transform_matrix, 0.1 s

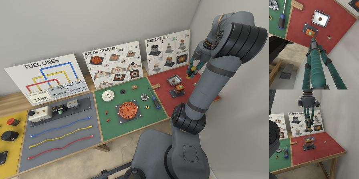R 568 0 237, 0 1 -100, 95 31 0, 32. Camera 5 190 772, 51 18 -84, 33 -94 0
matrix: -0.307 0.952 -0.003 0.568 0.952 0.307 0.009 0.000 0.009 -0.001 -1.000 0.237; gripper: 0.032

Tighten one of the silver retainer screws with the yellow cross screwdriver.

matrix: 0.193 0.981 0.002 0.570 0.981 -0.193 0.001 0.002 0.001 0.002 -1.000 0.235; gripper: 0.015
